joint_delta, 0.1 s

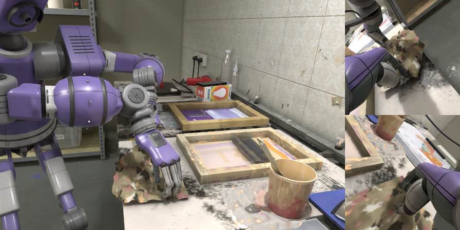R joints 118 -16 -95 62 -131 75 -100, 571 218 16, 3 0 -100, 100 9 3, 42, tips 15 19 124, 21 75 125, 4 75 125, -12 76 122. L joints -20 77 46 140 68 -56 18, 381 281 23, 0 1 -100, -91 42 1, 0, tips 16 -50 122, 24 -56 125, 5 -38 120, -10 -43 55. Torso joints 319. Camera 986 -98 387, -73 59 -34, 62 79 3

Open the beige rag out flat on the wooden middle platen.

R501500500500501501500499t501500500i500500500m500500500r500500500 L500500500500501500499500t503479488i497512495m500503497r500500500
